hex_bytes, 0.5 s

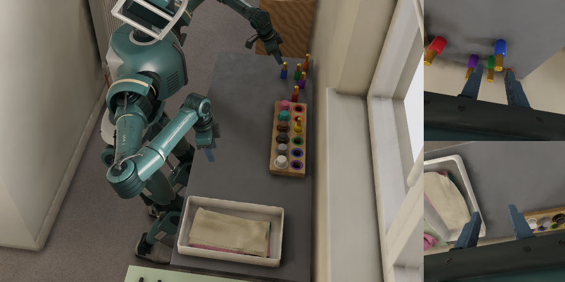R 1 1197 1023, 21 98 -2, 10 0 100, 46. L 281 1286 1607, 46 89 0, 1 -1 100, 36. Base. Camera 1399, 0 75 67, 100 0 0

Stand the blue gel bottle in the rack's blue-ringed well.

80080080080080080095081F8578B27F87FC7D7ABE800800800
